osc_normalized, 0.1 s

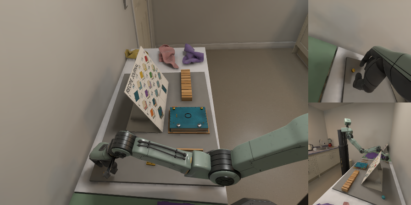R 823 -47 45, 3 -1 -100, 93 -38 3, 14, tips 22 33 129, 23 80 131, 8 53 89, -13 48 80. Base. Camera 499 372 817, 15 -73 -67, -99 -12 -8

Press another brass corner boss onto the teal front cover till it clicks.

[0.000, 0.000, 0.000, 0.000, 0.000, 0.000, 0.76, 0.000, 0.000, 0.000, 0.000, 0.000, 0.000, 0.000, 0.000, 0.000, 0.000, 0.000, 0.000, 0.000, 0.000, 0.000]
